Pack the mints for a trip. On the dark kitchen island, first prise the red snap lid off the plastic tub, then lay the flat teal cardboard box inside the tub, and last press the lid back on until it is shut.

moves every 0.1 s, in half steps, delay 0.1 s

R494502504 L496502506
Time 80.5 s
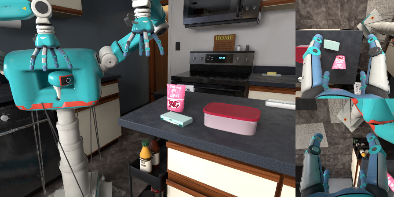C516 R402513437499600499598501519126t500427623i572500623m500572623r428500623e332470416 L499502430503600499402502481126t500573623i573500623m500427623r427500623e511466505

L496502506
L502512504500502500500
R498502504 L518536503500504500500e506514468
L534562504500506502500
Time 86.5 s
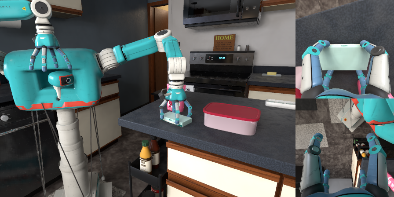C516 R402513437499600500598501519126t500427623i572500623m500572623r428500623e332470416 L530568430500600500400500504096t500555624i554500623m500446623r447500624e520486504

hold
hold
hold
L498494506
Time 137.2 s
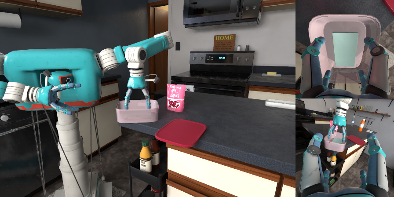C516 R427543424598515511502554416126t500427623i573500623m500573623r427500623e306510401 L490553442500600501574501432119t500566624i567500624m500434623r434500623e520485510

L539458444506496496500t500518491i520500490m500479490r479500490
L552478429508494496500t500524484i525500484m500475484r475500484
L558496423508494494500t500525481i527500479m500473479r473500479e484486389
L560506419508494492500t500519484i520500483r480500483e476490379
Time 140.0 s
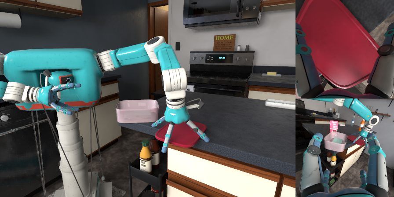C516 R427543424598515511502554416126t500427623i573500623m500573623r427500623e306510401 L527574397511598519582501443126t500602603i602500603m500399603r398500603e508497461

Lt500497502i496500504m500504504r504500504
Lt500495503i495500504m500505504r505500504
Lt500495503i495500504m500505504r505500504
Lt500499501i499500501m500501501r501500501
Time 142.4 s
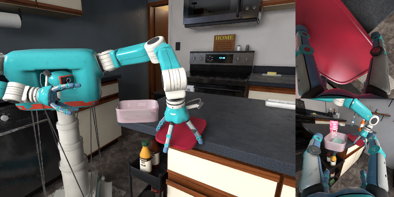C516 R427543424598515511502554416126t500427623i573500623m500573623r427500623e306510401 L527574396512598518582501443126t500580620i597500608m500417618r407500611e508497461

Lt500465509i495500504m500550510r502500501
Lt500460508i494500505m500556508r504500503
Lm500555508r504500503
Lt500461508i495500504r503500502
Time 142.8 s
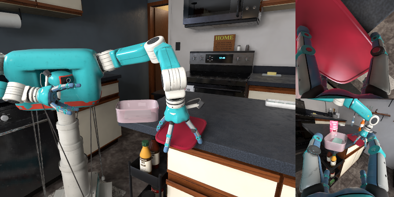C516 R427543424598515511502554416126t500427623i573500623m500573623r427500623e306510401 L527574396512598518582501443126t500579620i593500611m500419619r412500615e508497461

Li495500504
hold
Li495500504r499500499
Li495500504
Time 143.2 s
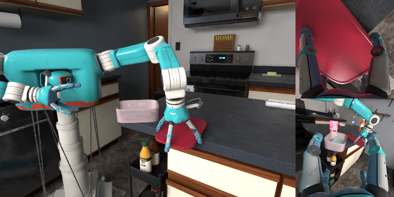C516 R427543424598515511502554416126t500427623i573500623m500573623r427500623e306510401 L527574397511598519582501443126t500579620i591500613m500420619r417500619e508497461

L481508511
L483506511i494500504m500553508r497500498
L483504511
L485500511
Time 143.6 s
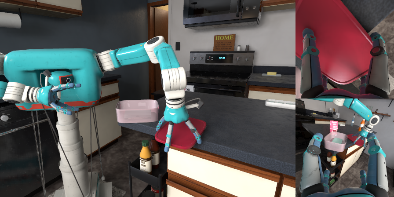C516 R427543424598515511502554416126t500427623i573500623m500573623r427500623e306510401 L527573397511598519582502443126t500578620i587500616m500420619r419500620e508496461

L485496511i496500502
L484490509i496500502
L482478509i496500502
L481466511i495500503
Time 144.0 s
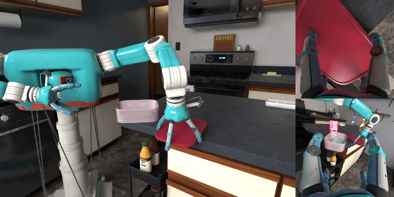C516 R427543424598515511502554416126t500427623i573500623m500573623r427500623e306510401 L527571397511598519582501443126t500578620i583500618m500420619r418500619e508495462

L479458511
L479458511
L479468511t500468505m500550503
L479482511t500487498m500524494
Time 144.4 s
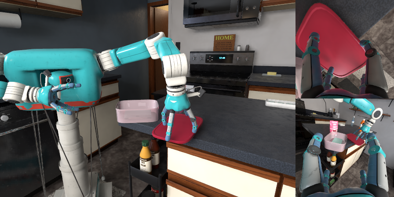C516 R427543424598515511502554416126t500427623i573500623m500573623r427500623e306510401 L527561397511598518582501443067t500544628i579500621m500464628r418500619e508491463

L479494511t500513496i515500490m500479496r488500491
Lt500522495m500464497
L482506509t500522496m500464498
Li508500494
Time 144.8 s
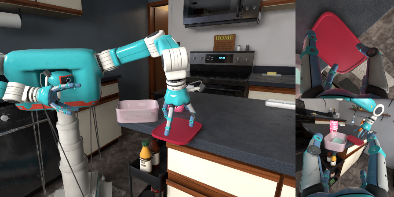C516 R427543424598515511501554416126t500427623i573500623m500573623r427500623e306510401 L527559397511598518582501443099t500558624i591500613m500446625r410500614e508490464

hold
R496500506500500500500 L481504511
Lr497500497
Li502500498
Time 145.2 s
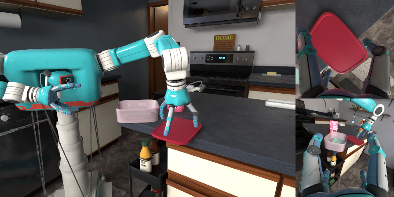C516 R427543424598515511501554416126t500427623i573500623m500573623r427500623e306509401 L527559397511598519582501443111t500562623i595500610m500438623r408500613e508490464

Lt500501500m500499500r496500497
Lt500509499i503500497m500491499r494500495
Lt500524492i506500494m500476492r491500492
Lt500532485i509500491m500468484r489500489
